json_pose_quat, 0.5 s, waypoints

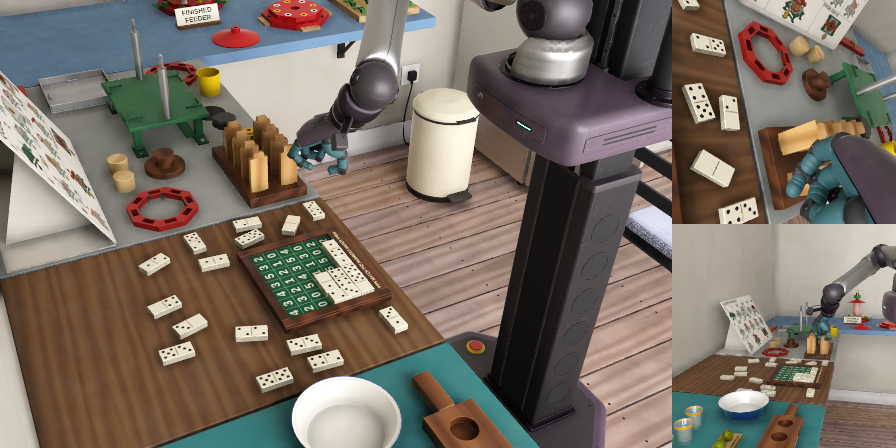R 374 -183 120, -22 -13 -97, 67 -74 -5, 17, tips 17 24 107, 17 69 107, 6 43 74, -10 40 66, -21 39 60. Base. Camera 910 896 869, -38 -72 -58, -89 45 3
{"arm": {"position": [0.374, -0.183, 0.120], "rotation": [0.022, 0.924, 0.361, -0.127], "gripper": 0.017, "thumb": [0.017, 0.024, 0.107], "index": [0.017, 0.069, 0.107], "middle": [0.006, 0.043, 0.074], "ring": [-0.010, 0.040, 0.066], "little": [-0.021, 0.039, 0.060]}, "base": [0.000, 0.000, 0.000]}

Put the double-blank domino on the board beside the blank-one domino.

{"arm": {"position": [0.432, -0.197, 0.018], "rotation": [0.000, 0.896, 0.444, -0.003], "middle": [0.006, 0.044, 0.074]}}
